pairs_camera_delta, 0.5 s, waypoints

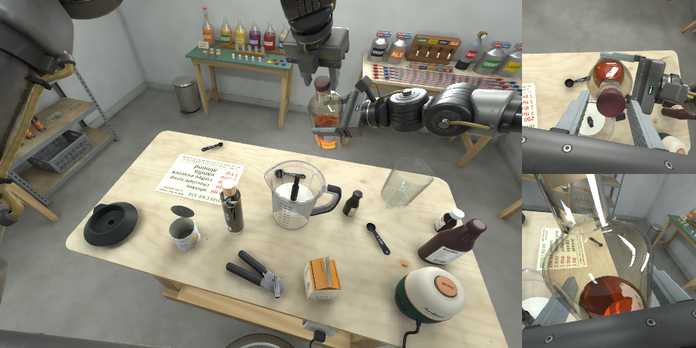R 172 -162 637, -72 -12 68, 36 -90 23, 87. L 135 -209 509, 35 31 88, 84 33 -44, 52. Base. Head 5 49. Camera 693, 0 -66 -75

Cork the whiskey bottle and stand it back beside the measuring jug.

R: position x=+2 y=+0 z=-1 rotation rx=+0.4 ry=+0.4 rz=+0.3 grip=-8 | L: position x=-9 y=-7 z=-23 rotation rx=+0.0 ry=+0.1 rz=+0.0 | base forward=+0 left=+0 turn_left=+0.0
